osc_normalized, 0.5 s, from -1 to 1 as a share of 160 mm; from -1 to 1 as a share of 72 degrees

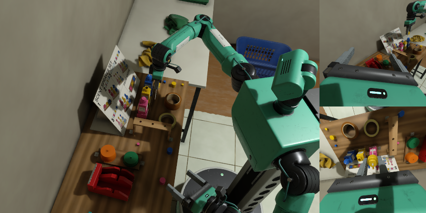R 421 -420 299, 0 0 -100, 42 91 0, 30. L 497 152 444, 52 -85 -13, -82 -44 -38, 110. Camera 766 529 1426, -23 -57 -79, -96 25 9

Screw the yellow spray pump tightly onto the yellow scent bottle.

[0.099, -0.595, -0.055, 0.004, 0.005, 0.179, 0.62, 0.002, -0.003, 0.000, 0.000, 0.000, 0.000, -1.00]
